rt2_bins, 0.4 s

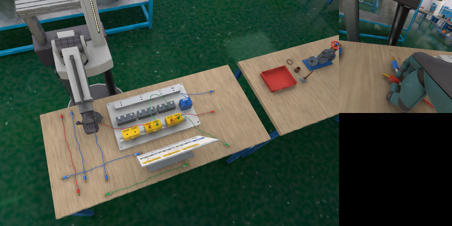R 364 -21 797, -22 -25 -94, -82 57 4, 0, tips 18 33 104, 19 60 104, 6 36 86, -9 31 78, -18 32 70. Base. Camera 1105 134 2276, -38 23 -90, 35 93 9

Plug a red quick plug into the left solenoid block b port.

0 128 128 132 128 128 128 254 128 129 128 128 127 128 128 127 124 128 127 124 129 127 124 128 128 128
